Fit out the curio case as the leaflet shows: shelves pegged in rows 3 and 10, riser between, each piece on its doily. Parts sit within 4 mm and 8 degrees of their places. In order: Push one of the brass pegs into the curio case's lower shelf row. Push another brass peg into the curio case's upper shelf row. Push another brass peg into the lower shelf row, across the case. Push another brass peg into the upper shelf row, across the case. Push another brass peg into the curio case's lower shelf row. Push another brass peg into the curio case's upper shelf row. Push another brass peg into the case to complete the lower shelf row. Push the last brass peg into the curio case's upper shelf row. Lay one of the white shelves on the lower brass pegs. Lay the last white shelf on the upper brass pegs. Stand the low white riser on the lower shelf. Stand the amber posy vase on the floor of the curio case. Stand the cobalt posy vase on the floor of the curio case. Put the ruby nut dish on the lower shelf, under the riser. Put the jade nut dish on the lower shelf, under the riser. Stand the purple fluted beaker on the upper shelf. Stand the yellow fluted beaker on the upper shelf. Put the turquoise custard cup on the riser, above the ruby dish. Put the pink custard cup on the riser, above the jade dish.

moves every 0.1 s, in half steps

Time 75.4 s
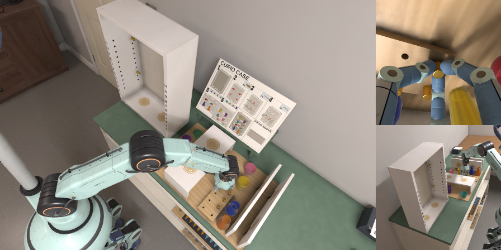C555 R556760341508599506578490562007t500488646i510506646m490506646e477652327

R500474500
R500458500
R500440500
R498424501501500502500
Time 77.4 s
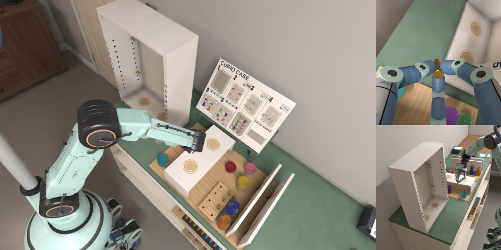C555 R478717386443563553565495576007t500488646i510506646m490506646e448625331

R405504582523496528500
R408508585523496527500
R408512589523498527500
R413516589520502526500
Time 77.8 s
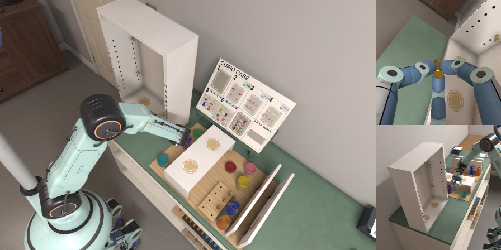C555 R458718405432542560564496576007t500488646i510506646m490506646e448627338

R416520590519502524500
R417524594519502524500
R418526595518504522500
R423530595517506520500
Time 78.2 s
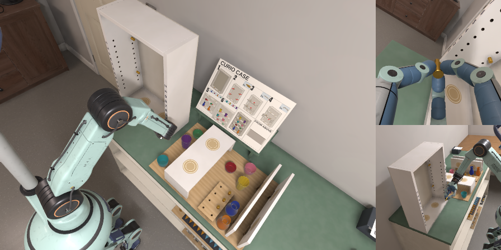C555 R440722426427522565566497575007t500488646i510506646m490506646e449634351

R424534597515508521500
R427538600514510520500
R436538600514510518500
R451534599510508515500
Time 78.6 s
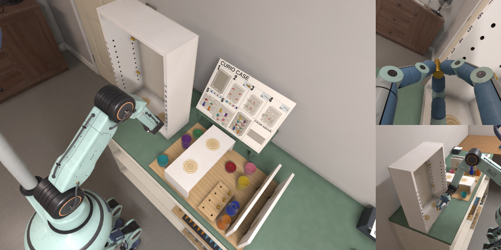C555 R425729447429505570570499571007t500488646i510506646m490506646e447647367

R472528595507506510500
R493518589505506506500
R508512581
R515506569
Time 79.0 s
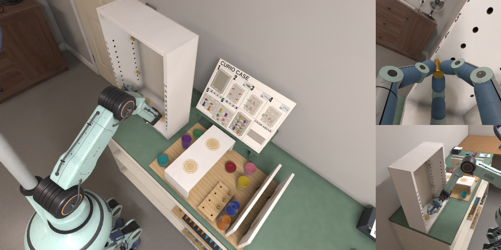C555 R424731466431500572572500569007t500488646i510506646m490506646e444658377

R516504557
R511502544
R506502529
hold
